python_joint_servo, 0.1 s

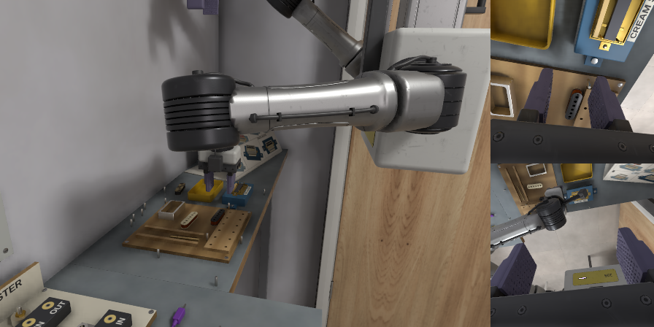R joints 128 4 -94 63 -55 106 -117, 500 31 488, 0 0 -100, 0 -100 0, 94. L joints 88 34 -102 116 83 -76 -6, 438 95 64, 0 -6 -100, -100 -2 0, 43. Torso joints 313. Base. Camera 211 849 381, 20 -93 -31, -97 -22 3
right.servo_j([2.242, 0.075, -1.635, 1.100, -0.955, 1.851, -2.049])
right.gripper.move(0.094)
left.servo_j([1.535, 0.590, -1.777, 2.022, 1.447, -1.320, -0.109])
left.gripper.move(0.043)
torso.move(0.313)
base.move(0.000, 0.000, 0.000)

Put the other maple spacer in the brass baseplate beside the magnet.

right.servo_j([2.241, 0.076, -1.636, 1.103, -0.956, 1.849, -2.047])
left.servo_j([1.529, 0.743, -1.778, 2.040, 1.457, -1.281, -0.239])
left.gripper.move(0.069)
